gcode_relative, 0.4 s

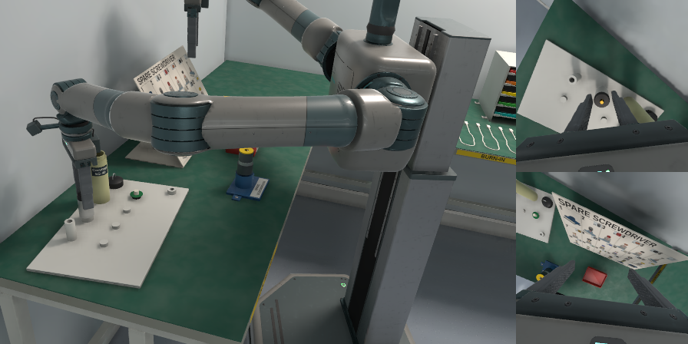R 507 -362 326, 0 0 -100, 0 -100 0, 128. L 739 113 70, 0 0 -100, 47 -88 0, 46. Camera 440 1066 701, -10 -87 -49, -99 7 8

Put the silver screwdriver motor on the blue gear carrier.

T2 G91 G1 X-0.5 Y0.6 Z-1.0
